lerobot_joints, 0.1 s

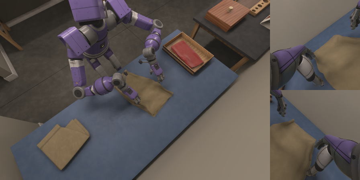R joints 60 37 -41 121 27 -87 44, 505 -126 103, 3 0 -100, 99 13 3, 84, tips 15 -3 124, 21 97 125, 4 96 125, -13 97 122. L joints 78 44 -63 118 32 -80 59, 518 114 107, 5 -1 -100, -99 12 -5, 84, tips 15 3 124, 21 -96 125, 4 -96 125, -13 -97 121. Torso joints 429. Base. Camera 767 -345 1059, -28 26 -92, 72 69 -3
{"right_j1.pos": 60.2, "right_j2.pos": 37.2, "right_j3.pos": -41.1, "right_j4.pos": 120.7, "right_j5.pos": 26.5, "right_j6.pos": -87.3, "right_j7.pos": 43.6, "right_grip.pos": 88, "right_thumb_x.pos": 15.0, "right_thumb_y.pos": -2.9, "right_thumb_z.pos": 124.5, "right_index_x.pos": 21.2, "right_index_y.pos": 96.6, "right_index_z.pos": 125.4, "right_middle_x.pos": 3.9, "right_middle_y.pos": 96.1, "right_middle_z.pos": 125.4, "right_ring_x.pos": -12.9, "right_ring_y.pos": 97.1, "right_ring_z.pos": 122.0, "left_j1.pos": 78.5, "left_j2.pos": 44.0, "left_j3.pos": -63.1, "left_j4.pos": 118.2, "left_j5.pos": 32.5, "left_j6.pos": -79.7, "left_j7.pos": 58.7, "left_grip.pos": 88, "left_thumb_x.pos": 14.7, "left_thumb_y.pos": 3.0, "left_thumb_z.pos": 124.4, "left_index_x.pos": 21.3, "left_index_y.pos": -96.4, "left_index_z.pos": 125.4, "left_middle_x.pos": 3.6, "left_middle_y.pos": -95.7, "left_middle_z.pos": 125.2, "left_ring_x.pos": -12.5, "left_ring_y.pos": -96.8, "left_ring_z.pos": 121.4, "t1.pos": 428.9, "forward.pos": 0.0, "left.pos": 0.0, "turn_left.pos": 0.0}

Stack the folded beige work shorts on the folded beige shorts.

{"right_j1.pos": 60.2, "right_j2.pos": 37.2, "right_j3.pos": -41.1, "right_j4.pos": 120.7, "right_j5.pos": 26.5, "right_j6.pos": -87.3, "right_j7.pos": 43.6, "right_grip.pos": 88, "right_thumb_x.pos": 15.1, "right_thumb_y.pos": -2.1, "right_thumb_z.pos": 124.5, "right_index_x.pos": 21.1, "right_index_y.pos": 96.6, "right_index_z.pos": 125.4, "right_middle_x.pos": 4.0, "right_middle_y.pos": 96.7, "right_middle_z.pos": 125.3, "right_ring_x.pos": -12.8, "right_ring_y.pos": 97.3, "right_ring_z.pos": 122.0, "left_j1.pos": 78.3, "left_j2.pos": 41.6, "left_j3.pos": -63.8, "left_j4.pos": 118.0, "left_j5.pos": 31.0, "left_j6.pos": -81.2, "left_j7.pos": 59.8, "left_grip.pos": 87, "left_thumb_x.pos": 14.8, "left_thumb_y.pos": 3.0, "left_thumb_z.pos": 124.5, "left_index_x.pos": 21.2, "left_index_y.pos": -96.4, "left_index_z.pos": 125.4, "left_middle_x.pos": 3.7, "left_middle_y.pos": -95.9, "left_middle_z.pos": 125.2, "left_ring_x.pos": -12.6, "left_ring_y.pos": -96.9, "left_ring_z.pos": 121.3, "t1.pos": 428.9, "forward.pos": 0.0, "left.pos": 0.0, "turn_left.pos": 0.0}
